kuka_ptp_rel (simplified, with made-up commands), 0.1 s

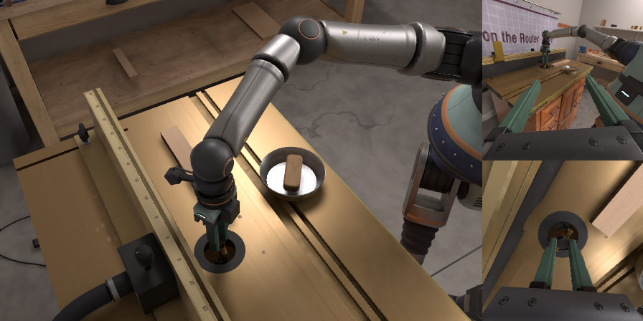R joints -54 116 31 61 -64 75 91, 439 -580 38, 1 -1 -100, -96 26 -1, 20. L joints 47 35 -19 88 130 -87 136, 436 113 236, -20 -98 -7, -96 18 23, 80. Torso joints 355. Camera 909 -382 824, -64 -20 -74, -28 96 -2

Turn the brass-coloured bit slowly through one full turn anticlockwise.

R: GRIP(15.1)
